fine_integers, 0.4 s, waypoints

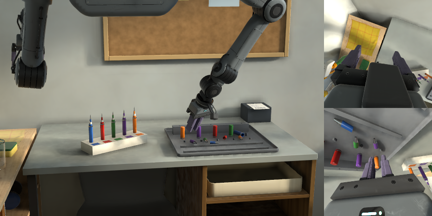R 328 -286 72, 41 26 -88, -53 85 0, 21. L 466 368 326, 40 18 -90, 17 -98 -12, 94. Base. Camera -1459 81 579, 96 -13 -23, -14 -99 0
32778,-28583,7180,-7345,25517,1883,2095,46605,36804,32620,-29059,-2133,-6354,9400,0,0,0

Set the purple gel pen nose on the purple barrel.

32710,-28745,2147,-7066,25351,1886,2095,46615,36814,32616,-29041,-2106,-6356,9400,-3,8,-1
